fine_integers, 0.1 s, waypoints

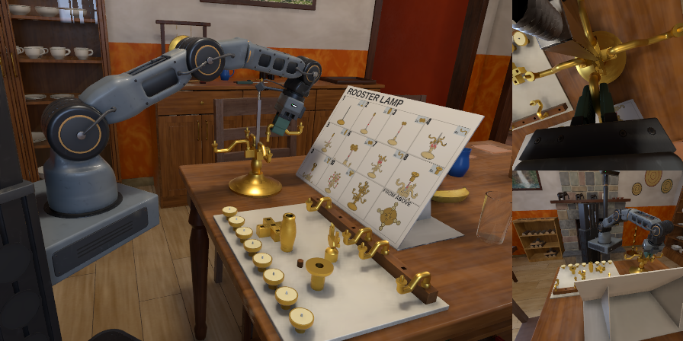R 571 -223 951, -23 30 -93, 80 60 -1, 11. Base. Camera -406 -669 1211, 83 44 -35, 48 -88 4
57070,-22302,95072,-12398,-24926,-2357,1145,0,0,0

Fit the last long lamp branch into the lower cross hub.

57677,-21415,93797,-11107,-25491,-2218,0,40,-1,-3
